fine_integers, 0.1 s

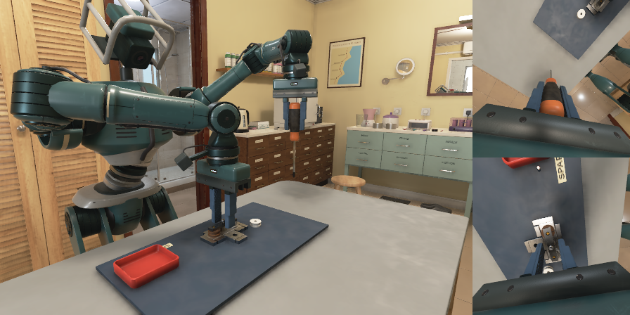R 512 -53 42, 0 0 -100, -100 -1 0, 28. L 507 221 218, 2 0 -100, -91 -41 -2, 29. Base. Camera 905 -434 279, -67 72 -19, 73 68 0
51201,-5341,4185,22287,-22121,-15,2843,50724,22133,21800,-26281,17048,-221,2899,0,0,0

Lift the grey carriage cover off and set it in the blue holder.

51201,-5341,4185,22289,-22122,-14,43,50718,22136,21824,-26282,17046,-222,0,1,0,-2
